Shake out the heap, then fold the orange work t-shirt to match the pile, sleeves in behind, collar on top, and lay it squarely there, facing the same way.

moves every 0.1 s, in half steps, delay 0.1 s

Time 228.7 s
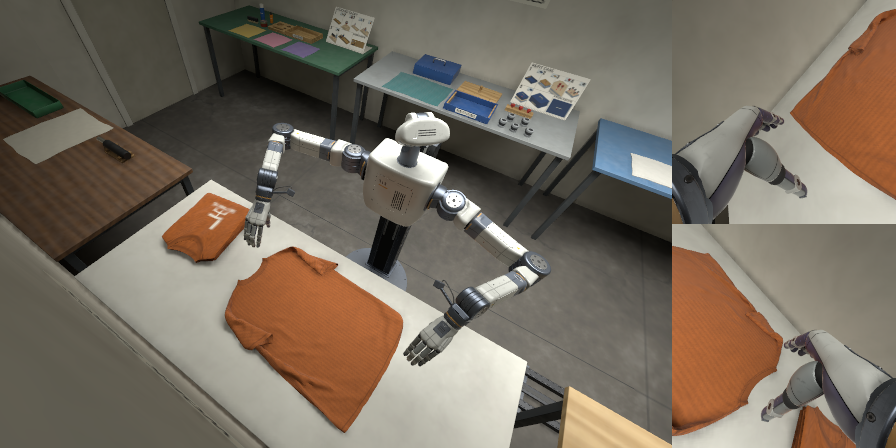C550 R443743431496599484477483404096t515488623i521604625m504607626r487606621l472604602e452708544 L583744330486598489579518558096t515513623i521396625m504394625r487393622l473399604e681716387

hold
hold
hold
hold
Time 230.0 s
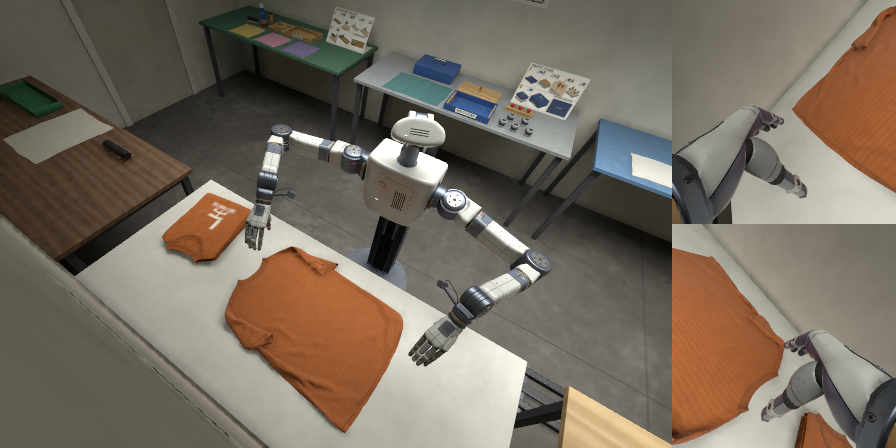C550 R444743429497599483479483404096t515488623i521604625m504607626r487606621l472604602e451708542 L586744330486598489578517560096t515513623i521396625m504394625r487393622l473399604e682716389

E444503
hold
hold
hold
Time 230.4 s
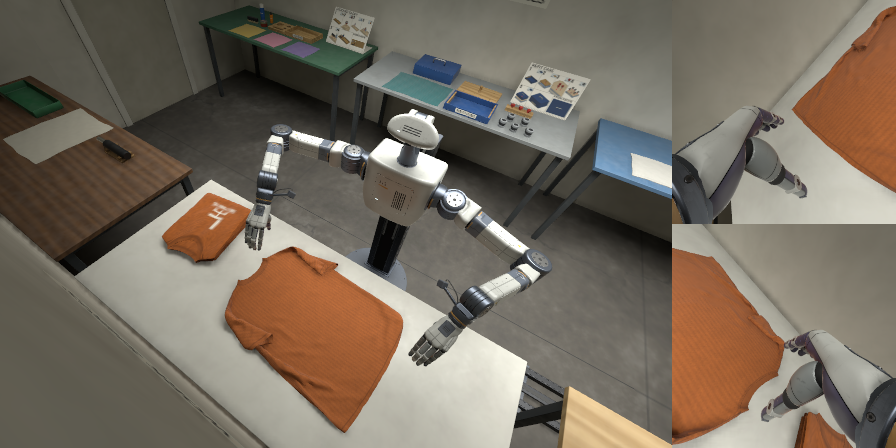C550 R444743429497599483479483404096t515488623i521604625m504607626r487606621l472604602e451708542 L586744330486598489578517560096t515513623i521396625m504394625r487393622l473399604e682716389

hold
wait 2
B500500499
B500500492
B500500479
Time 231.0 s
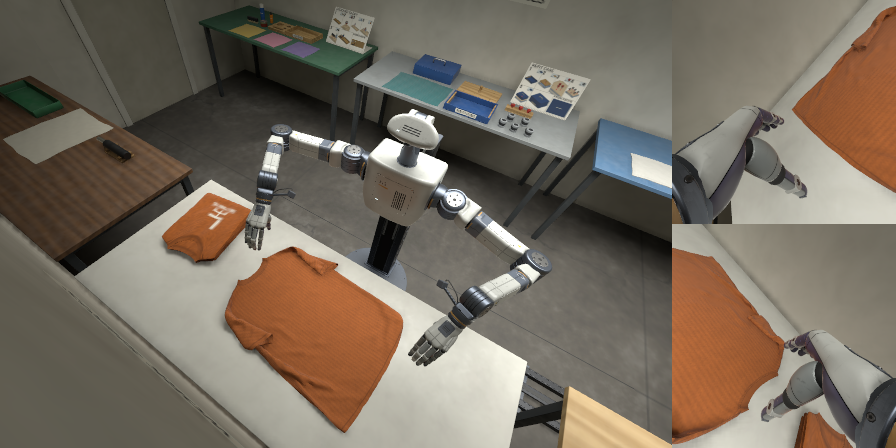C550 R444743429497599483478483404096t515488623i521604625m504607626r487606621l472604602e451708543 L585744330486598489579517559096t515513623i521396625m504394625r487393622l473399604e682716389

B500500464
B500500451
B500500442
B500500433
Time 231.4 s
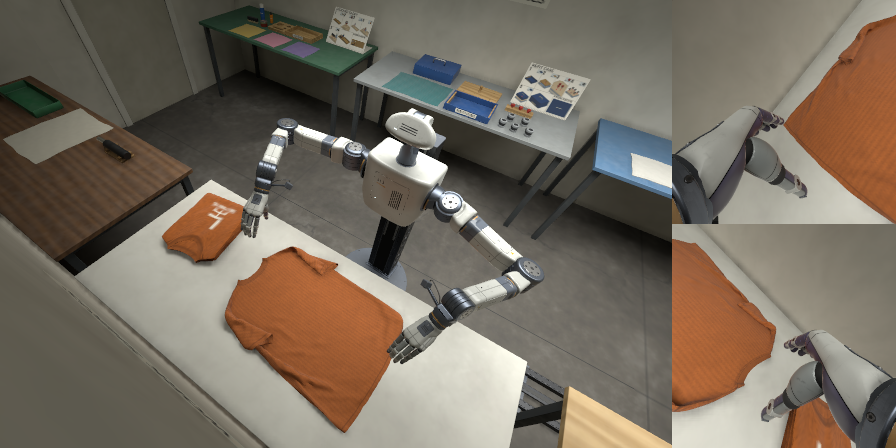C550 R437743446495599484467483407096t515488623i521604625m504607626r487606621l472604602e456708555 L566744331485598491585517550096t515513623i521396625m504394625r487393622l473399604e671716380

B500500428
B500500426
B500501426
B500501429
